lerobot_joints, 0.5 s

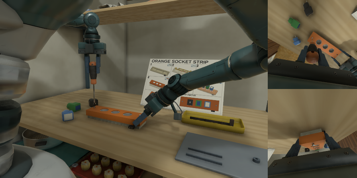R joints 54 47 -85 88 103 -37 -57, 467 -118 30, 14 66 -74, -98 20 0, 78. L joints 91 27 -93 85 90 -87 -113, 515 113 215, 1 1 -100, 17 -99 -1, 33. Torso joints 462. Base. Camera -140 -244 281, 95 25 -20, 25 -97 1
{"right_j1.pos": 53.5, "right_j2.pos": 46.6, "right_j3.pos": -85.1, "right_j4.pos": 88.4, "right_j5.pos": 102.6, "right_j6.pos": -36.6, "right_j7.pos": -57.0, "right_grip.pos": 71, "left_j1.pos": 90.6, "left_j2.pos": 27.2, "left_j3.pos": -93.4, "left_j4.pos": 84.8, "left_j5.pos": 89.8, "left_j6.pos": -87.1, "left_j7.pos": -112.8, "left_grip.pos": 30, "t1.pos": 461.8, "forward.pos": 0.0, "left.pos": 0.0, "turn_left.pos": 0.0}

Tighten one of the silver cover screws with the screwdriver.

{"right_j1.pos": 53.0, "right_j2.pos": 46.2, "right_j3.pos": -85.0, "right_j4.pos": 87.6, "right_j5.pos": 102.9, "right_j6.pos": -36.3, "right_j7.pos": -57.9, "right_grip.pos": 62, "left_j1.pos": 90.2, "left_j2.pos": 26.5, "left_j3.pos": -93.6, "left_j4.pos": 83.5, "left_j5.pos": 89.9, "left_j6.pos": -87.6, "left_j7.pos": -47.2, "left_grip.pos": 0, "t1.pos": 466.5, "forward.pos": -0.2, "left.pos": -0.1, "turn_left.pos": 0.0}
